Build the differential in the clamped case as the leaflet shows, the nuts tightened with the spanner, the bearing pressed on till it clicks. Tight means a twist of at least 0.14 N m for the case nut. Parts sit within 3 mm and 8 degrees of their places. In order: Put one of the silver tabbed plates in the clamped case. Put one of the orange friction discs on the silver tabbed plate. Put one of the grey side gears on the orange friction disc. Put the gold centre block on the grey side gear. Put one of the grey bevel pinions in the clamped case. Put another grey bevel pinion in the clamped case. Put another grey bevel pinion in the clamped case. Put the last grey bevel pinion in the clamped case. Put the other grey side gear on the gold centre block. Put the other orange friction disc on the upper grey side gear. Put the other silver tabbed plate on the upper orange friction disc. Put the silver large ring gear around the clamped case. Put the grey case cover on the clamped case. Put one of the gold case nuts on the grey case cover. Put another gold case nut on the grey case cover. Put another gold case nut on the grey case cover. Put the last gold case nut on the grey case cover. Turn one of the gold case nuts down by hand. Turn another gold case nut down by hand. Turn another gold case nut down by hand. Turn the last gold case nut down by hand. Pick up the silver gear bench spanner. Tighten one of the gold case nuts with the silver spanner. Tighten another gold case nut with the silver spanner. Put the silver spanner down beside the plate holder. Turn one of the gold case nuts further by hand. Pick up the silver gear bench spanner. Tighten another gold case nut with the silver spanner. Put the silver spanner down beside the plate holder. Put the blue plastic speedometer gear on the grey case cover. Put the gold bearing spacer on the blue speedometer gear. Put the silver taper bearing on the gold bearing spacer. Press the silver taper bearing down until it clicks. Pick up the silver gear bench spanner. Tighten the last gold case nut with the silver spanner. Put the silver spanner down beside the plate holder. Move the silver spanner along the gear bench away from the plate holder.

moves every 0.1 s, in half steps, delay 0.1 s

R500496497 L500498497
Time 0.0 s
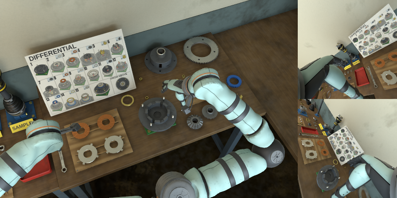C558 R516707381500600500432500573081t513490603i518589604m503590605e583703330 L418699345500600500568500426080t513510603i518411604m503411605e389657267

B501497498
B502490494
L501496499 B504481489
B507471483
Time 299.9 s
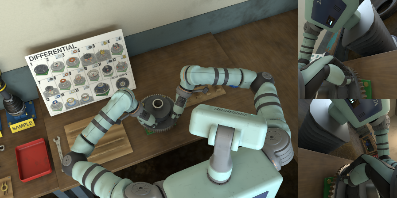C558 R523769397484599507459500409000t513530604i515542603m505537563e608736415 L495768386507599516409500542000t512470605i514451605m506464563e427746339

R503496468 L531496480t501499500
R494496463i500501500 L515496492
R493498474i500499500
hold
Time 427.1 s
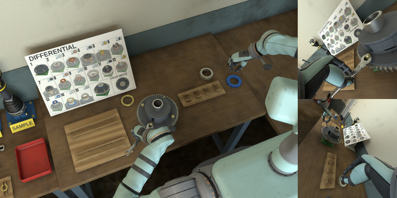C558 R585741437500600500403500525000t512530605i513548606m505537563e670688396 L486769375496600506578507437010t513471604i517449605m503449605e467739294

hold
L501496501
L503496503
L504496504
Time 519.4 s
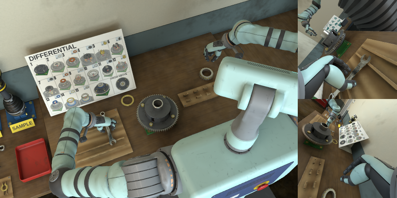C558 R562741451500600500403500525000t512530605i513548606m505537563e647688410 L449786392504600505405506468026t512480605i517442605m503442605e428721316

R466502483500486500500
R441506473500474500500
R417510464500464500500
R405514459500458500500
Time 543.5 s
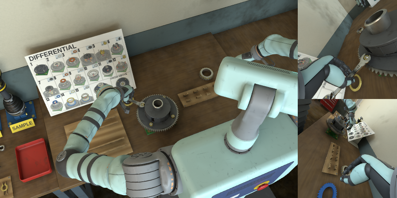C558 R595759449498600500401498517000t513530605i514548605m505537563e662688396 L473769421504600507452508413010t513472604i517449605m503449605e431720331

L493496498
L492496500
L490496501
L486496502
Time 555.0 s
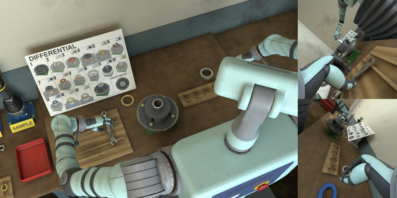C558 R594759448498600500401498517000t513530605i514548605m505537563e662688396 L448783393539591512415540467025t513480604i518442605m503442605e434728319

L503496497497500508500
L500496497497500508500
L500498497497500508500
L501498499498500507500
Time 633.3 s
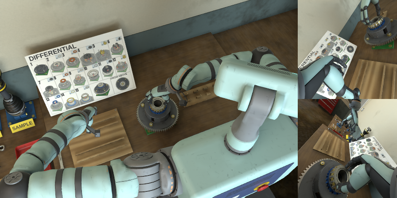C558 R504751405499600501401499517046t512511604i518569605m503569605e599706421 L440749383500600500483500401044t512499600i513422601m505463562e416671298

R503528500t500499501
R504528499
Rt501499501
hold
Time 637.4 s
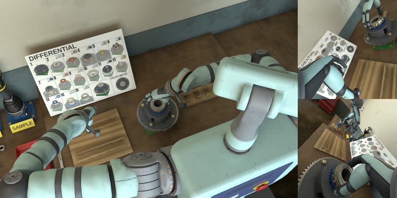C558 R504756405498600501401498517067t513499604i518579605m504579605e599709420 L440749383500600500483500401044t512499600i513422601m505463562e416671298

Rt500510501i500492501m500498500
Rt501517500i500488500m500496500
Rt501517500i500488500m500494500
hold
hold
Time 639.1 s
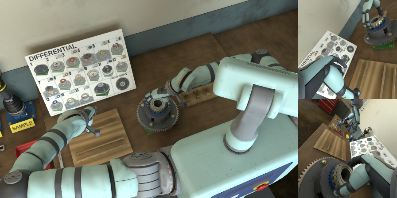C558 R504755405498600501401498517070t513498605i519580605m504581605e599708420 L440749383500600500483500401044t512499600i513422601m505463562e416671298

Rt500495500i499506500
hold
Rt500498500
hold
hold
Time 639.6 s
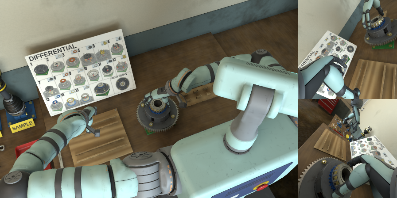C558 R504755405498600500401498517081t513492604i518586605m504586605e599709420 L440749383500600500483500401044t512499600i513422601m505463562e416671298

hold
R503482500
R504466499
R513460502
R528462507500502500500
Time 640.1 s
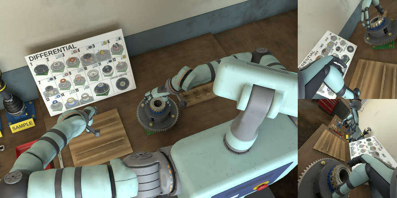C558 R504751405498600501401498517081t513492604i518586605m504586605e600705421 L440749383500600500483500401044t512499600i513422601m505463562e416671298

R557468519500504500500
R585476529499504499500
R602478533499504499500
R603478534499504499500
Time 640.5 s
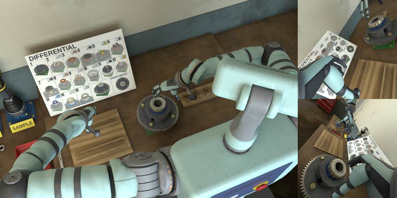C558 R518745410499600500402498519081t513492604i518586605m504586605e617699422 L440749383500600500483500401044t512499600i513422601m505463562e416671298

R603478534499506499500
R603478534
R600480534500504497500
R592480531500506497500
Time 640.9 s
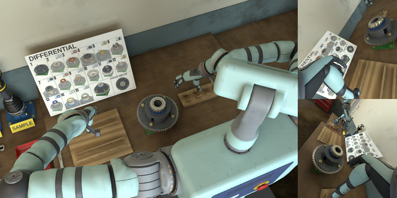C558 R540741418499600500403499522081t513492604i518586605m504586605e639689415 L440749383500600500483500401044t512499600i513422601m505463562e416671298

R571484522
R547490514
R524494508
hold
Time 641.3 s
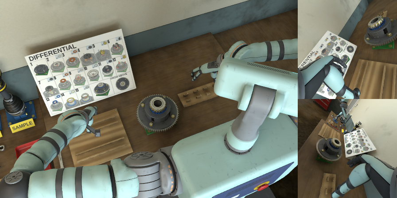C558 R554738422500600500403500525081t513492604i518586605m504586605e649683410 L440749383500600500483500401044t512499600i513422601m505463562e416671298

hold
R500498497500502500500
hold
hold
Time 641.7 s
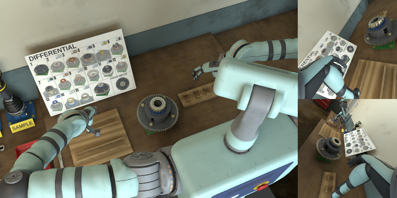C558 R554738423500600500403500525081t513492604i518586605m504586605e649683410 L440749383500600500483500401044t512499600i513422601m505463562e416671298

B499499500
B493494500
B482485500
B471476500
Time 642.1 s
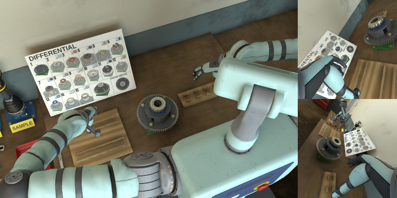C558 R555738422500600500403500526081t513492604i518586605m504586605e653683407 L441750382501600500483500401044t512499600i513422601m505463562e420670295

B463469500
B460466500
B462468500
B470475500
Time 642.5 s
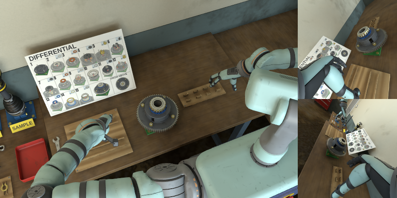C558 R576738410499600500403499526081t513492604i518586605m504586605e672683397 L462748370500600501483501401044t512499600i513422601m505463562e439670285

B481484500
L484508506499500499500
hold
hold
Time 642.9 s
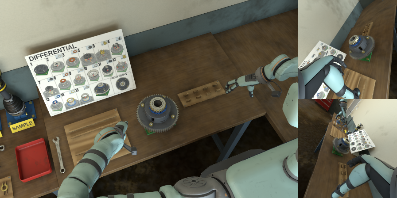C558 R583738406499600500403499526081t513492604i518586605m504586605e676683394 L469748366500600500483500401044t513499600i513422601m505463562e444671282

L500496500
hold
hold
hold
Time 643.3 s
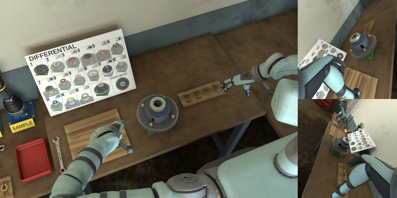C558 R582738407500600500403500526081t513492604i518586605m504586605e677683394 L468749367500600500483500401044t512499600i513422601m505463562e444670282

hold
hold
hold
hold
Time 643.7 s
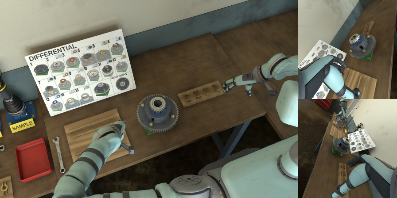C558 R582738407500600500403500526081t513492604i518586605m504586605e677683394 L468749367500600500483500401044t512499600i513422601m505463562e444671282

Le499514490
Le499530487
Le499536487
Le501538483
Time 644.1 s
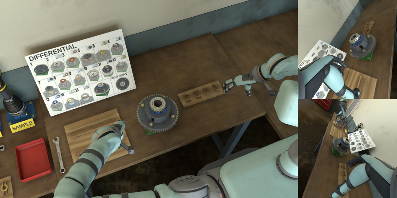C558 R582738407500600500403500526081t513492604i518586605m504586605e677683394 L468748367500600500483500401044t512499600i513422601m505463562e444675280

Le502548482
Le505558482
L501496499e508564482
Le511568479
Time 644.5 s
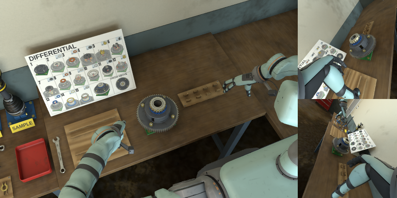C558 R582738407500600500403500526081t513492604i518586605m504586605e677683394 L468749367500600500483500401044t512499600i513422601m505463562e445687275

Le514570485
hold
hold
hold
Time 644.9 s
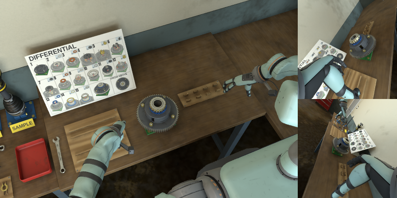C558 R582738407500600500403500526081t513492604i518586605m504586605e677683394 L468749367500600500483500401044t512499600i513422601m505463562e447696273

hold
L500498497t500499500
L490502498500492500500t500494494i500506493
L477510499500480500500t501488491i501512491
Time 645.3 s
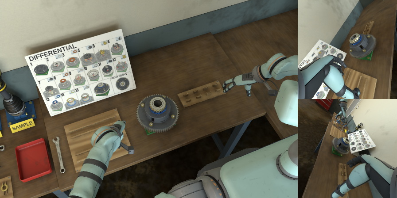C558 R582738407500600500403500526081t513492604i518586605m504586605e677683394 L467749367500600500486500401040t513497598i513425599m505463562e447696273

L457520500501462499500t501489492i501511492
L439530501501448499500t501491496i501510497e512538489
L428534500501440501500t500494498i500506499
L425536500501436501500i500505500
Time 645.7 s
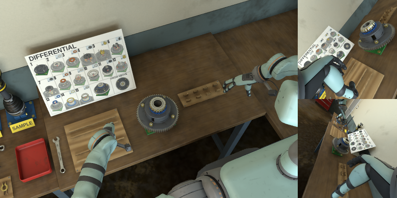C558 R582738407500600500403500526081t513492604i518586605m504586605e677683394 L455756367501600501521500402021t514485591i514438592m505463562e449702271

L423536501503436500500t500498500i500504500
L423536501503436500500
L425536500501436501500t500498500i500502500
L425536500501436501500t500496500
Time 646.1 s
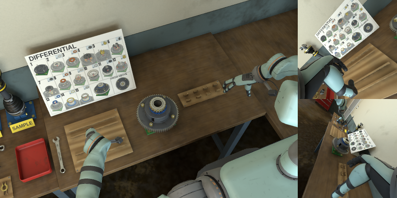C558 R582738407500600500403500526081t513492604i518586605m504586605e677683394 L438764368502600503564501423017t513482591i514442592m505463562e452713274

L425538500501436501500t500499499i500502499
L426536502501436501500t501499500i500500499
L425536503500434503500i500502499
L423536501500434503500t501496499i501504499m500500498
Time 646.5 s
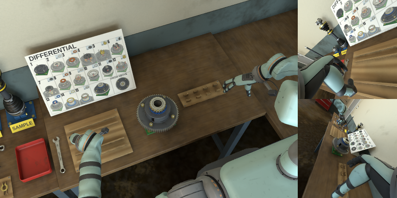C558 R582738407500600500403500526081t513492604i518586605m504586605e677683394 L421773368500600504592501462014t514480590i514443591m505463562e457723284

L425536500503436503500t500499500i500499501m500500501
L426536502503436503500m500500501
L428534503501438504500
L433532501500442503500
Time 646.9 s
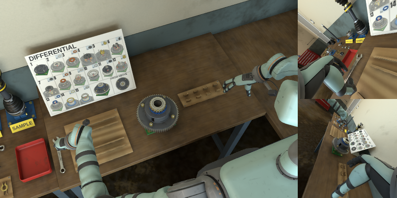C558 R582738407500600500403500526081t513492604i518586605m504586605e677683394 L404781369498600505600502509013t514479590i514442592m505463562e460727301

L452522500500456503500
L470512500500472503500
L486504499
L496498498501496501500
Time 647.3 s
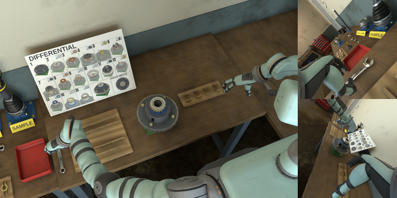C558 R582738407500600500403500526081t513492604i518586605m504586605e677683394 L397786369496600504595503531013t514479590i514442592m505463563e462725314

hold
hold
L501496499
hold
hold
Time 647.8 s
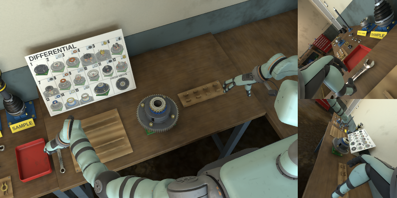C558 R582738407500600500403500526081t513492604i518586605m504586605e677683394 L396786369496600504595503532013t514479590i514442592m505463563e462725314

L503506497
L503516497
L503520500
L503520500500502500500
